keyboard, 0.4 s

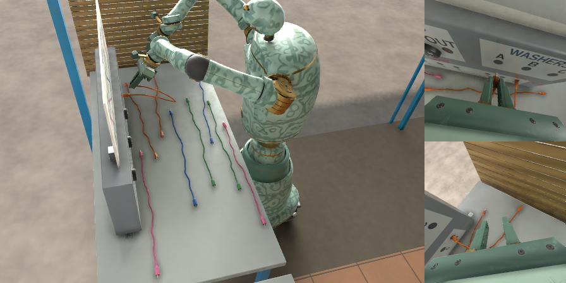R -261 923 1527, -55 77 33, 51 0 86, 31. L -306 953 1268, -62 77 -16, -25 0 97, 12. Base. Camera 1157, 2 71 70, 100 -3 0

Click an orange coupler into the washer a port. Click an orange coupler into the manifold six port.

R> d1 e1 L> a25 r1 s8 x12
